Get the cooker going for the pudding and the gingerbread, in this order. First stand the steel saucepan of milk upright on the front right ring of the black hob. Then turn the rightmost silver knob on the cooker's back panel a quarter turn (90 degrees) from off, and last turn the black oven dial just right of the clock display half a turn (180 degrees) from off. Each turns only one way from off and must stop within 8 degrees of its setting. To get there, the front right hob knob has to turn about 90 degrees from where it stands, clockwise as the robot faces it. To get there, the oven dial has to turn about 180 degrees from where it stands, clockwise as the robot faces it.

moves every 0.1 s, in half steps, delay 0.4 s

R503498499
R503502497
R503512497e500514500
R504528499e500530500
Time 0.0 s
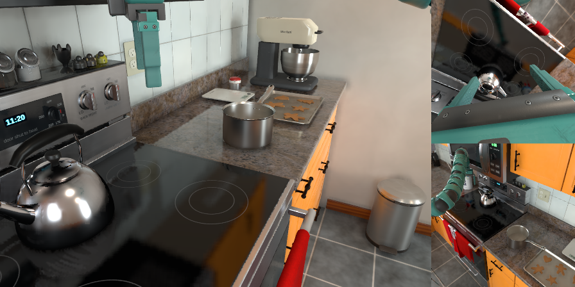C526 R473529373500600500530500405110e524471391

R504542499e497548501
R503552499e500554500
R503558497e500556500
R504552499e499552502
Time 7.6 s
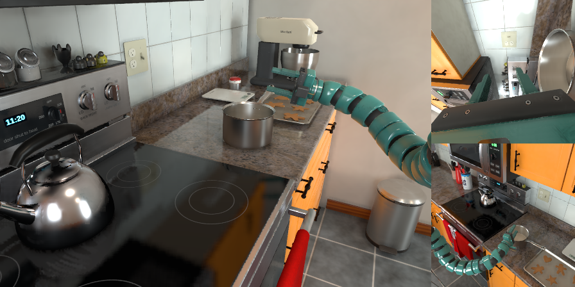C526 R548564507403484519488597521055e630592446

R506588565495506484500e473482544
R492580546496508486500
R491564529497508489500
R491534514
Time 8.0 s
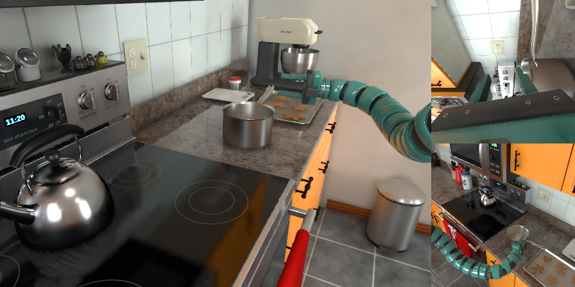C526 R558576525402497517500598517055e630584459

R495510503
hold
hold
R501498498
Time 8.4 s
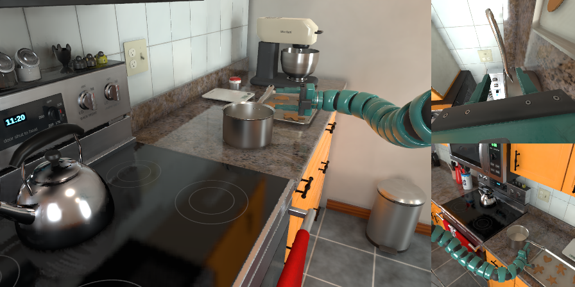C526 R556589533402503521507599515055e625582464

hold
R489498501
R472500503
R456502507
R449504509
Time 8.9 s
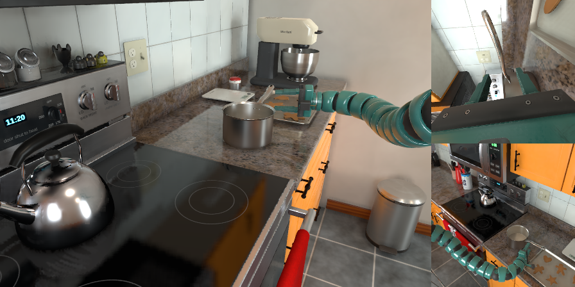C526 R556590532402504521507599515055e625583463

R446504510
R449502509
R456498507
R467498506
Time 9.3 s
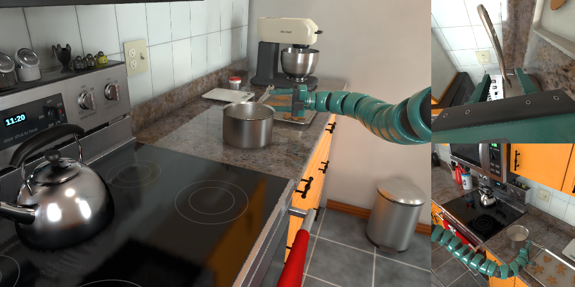C526 R548590534402504521507599515055e619581466

R480500502
R492500499
R499498497
R501496498500502500460
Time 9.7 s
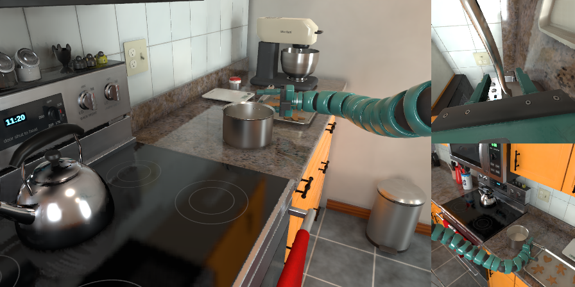C526 R538591536402504521507599515055e612578468

R501496496500502500460
R501498496500500500460
hold
R501498498500500500466
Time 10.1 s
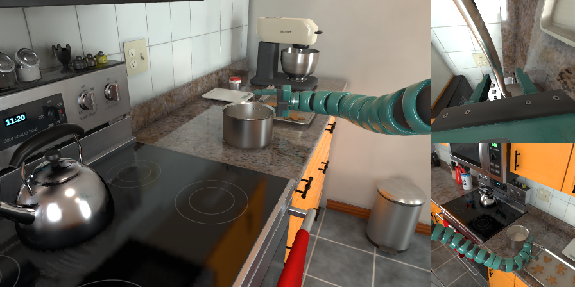C526 R537591537402504522508599515055e611578468

hold
hold
hold
R501500498
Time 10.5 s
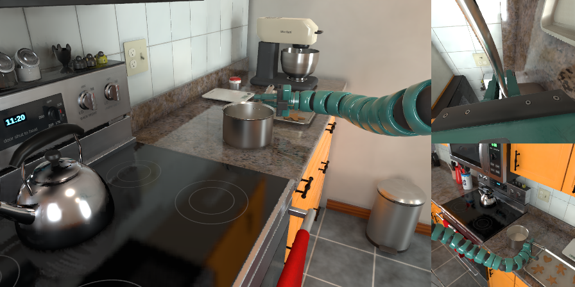C526 R537591536402504521507599515015e611578468

hold
hold
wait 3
R501500498497500501500
R501498498493500502500
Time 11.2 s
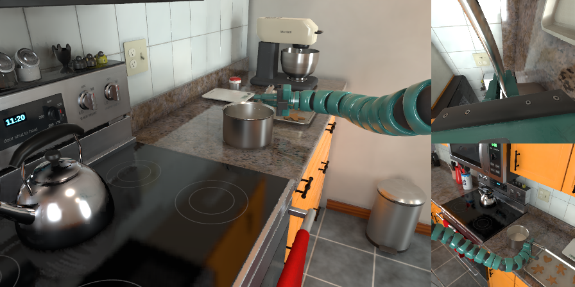C526 R537590536402504521507599515013e611578469

R501496498487502502500
R501492498482502503500
R501488498477502505500
R501482498475500507500e501490504
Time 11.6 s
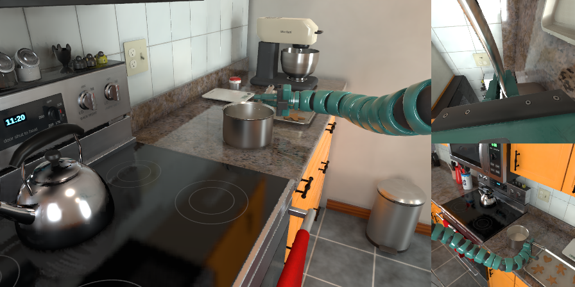C526 R537590536402504521507599513013e611578469

R501472496474500508500e498486506
R503462497479500508500
R499450496486500506500
R501442498
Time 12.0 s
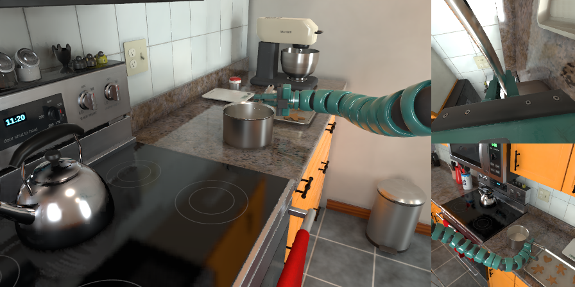C526 R537590537403505522506600502014e611578468

R501450498
R503464499
R503480499
hold
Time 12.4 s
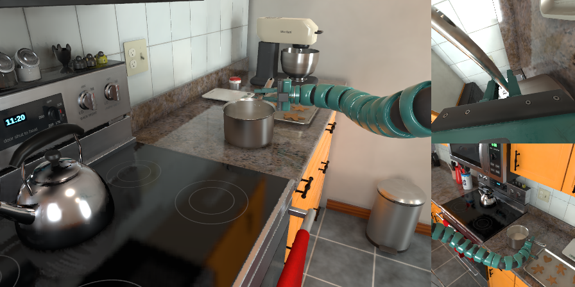C526 R537583536402506521504600492019e611575467

hold
hold
R497494491
R491494482492498504500
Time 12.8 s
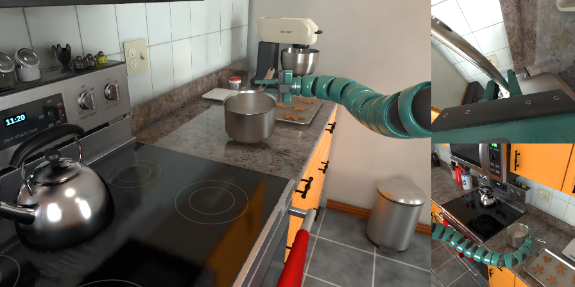C526 R537577536402505521504600493019e611573467

R482494471491494503500
R474490462488492505500
R463492446486490504500
R453496430484486505500
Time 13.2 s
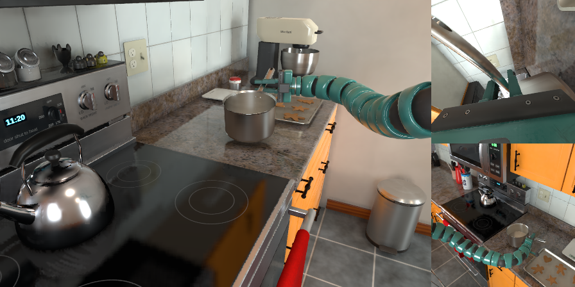C526 R536578535402505521504600492019e611574466

R448494420484484505500
R445492415484484503500
R447494411486484504500
R449494410486482504500
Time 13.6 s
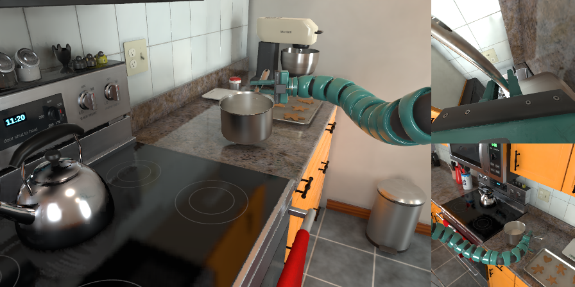C526 R530577526401506515504599488019e609578462

R452496407487484502500
R454498408487484502500
R455496406489484503500
R459498407487486502500
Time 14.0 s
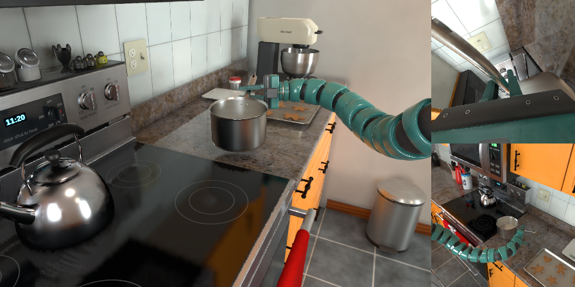C526 R518577508400505504505598482020e606583455

R461498406489488501500
R464500404491488501500e479532468
R466502403493488502500
R467498407491488501500
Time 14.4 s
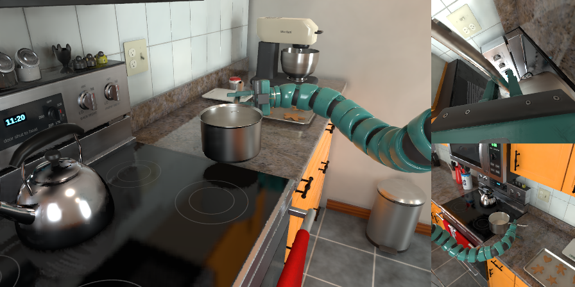C526 R508577488400505493507597479020e605588448

R465502405492488499500
R467502405492488499500
R473502416494490500500
R478506430492492499500
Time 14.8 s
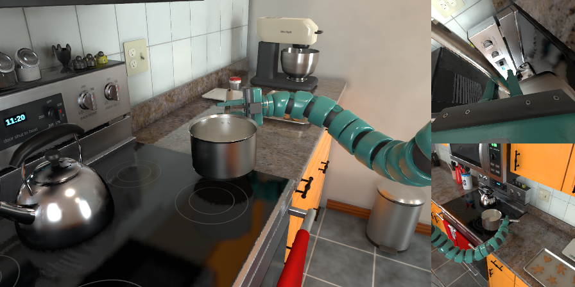C526 R499578468401505486508597479020e602593440

R486516451492492499500
R493522475
R500526494496498501500
R503526499497500501500e492526487
